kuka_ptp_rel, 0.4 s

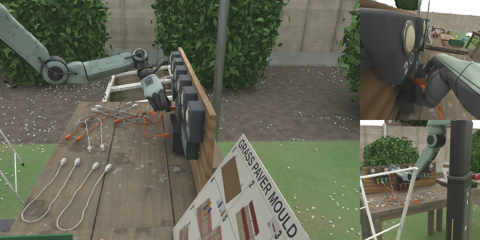R joints 16 34 68 -49 -89 116, 677 -360 129, 37 -37 -85, -61 -79 8, 17, tips 23 31 129, 23 80 131, 8 53 83, -14 51 73. Torso joints 659. Base. Camera -85 -1376 613, 58 72 -38, 79 -62 3

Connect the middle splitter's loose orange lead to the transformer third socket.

PTP_REL {A1 -0.23, A2 -1.48, A3 3.24, A4 -0.05, A5 -1.30, A6 -1.17}
GRIP(15.1)
SET_middle({middle_x 0.0, middle_y -0.8, middle_z 3.2})
SET_ring({ring_x 0.0, ring_y -1.8, ring_z 3.5})
